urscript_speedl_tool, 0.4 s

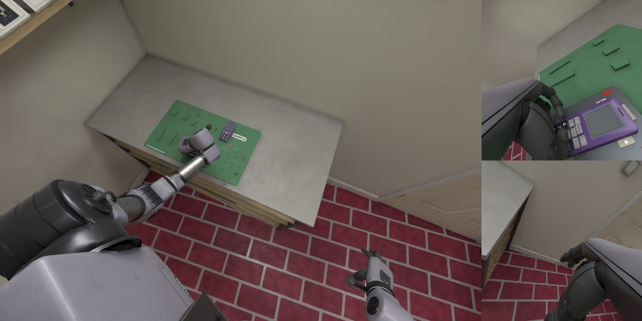R 416 758 -90, 0 100 0, 70 0 71, 96, tips 15 -12 123, 26 105 124, 5 106 125, -16 106 122, -40 102 103. L -247 859 419, 1 100 5, 96 0 -27, 7, tips 15 -31 108, 22 -61 110, 5 -44 70, -11 -41 63, -27 -38 56. Base. Head 45 68. Camera 889, 0 92 38, 100 0 0

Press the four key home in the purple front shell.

speedl(in_tool([0.000, 0.000, 0.000, 0.00, 0.00, 0.00]), a=5) # right
rq_move(0) # right
set_thumb([0.000, 0.000, 0.000]) # right
set_index([0.000, 0.000, 0.000]) # right
set_middle([0.000, 0.000, 0.000]) # right
set_ring([0.000, 0.000, 0.000]) # right
set_little([0.000, 0.000, 0.000]) # right
speedl(in_tool([0.001, -0.007, -0.015, 0.02, -0.01, 0.00]), a=5) # left
rq_move(239) # left
set_thumb([0.000, 0.000, 0.000]) # left
set_index([0.001, 0.000, -0.003]) # left
set_middle([0.000, 0.001, 0.004]) # left
set_ring([0.000, 0.001, 0.002]) # left
set_little([0.000, 0.001, 0.003]) # left
set_base([0.000, 0.000, 0.000])
set_head([0.00, 0.00])
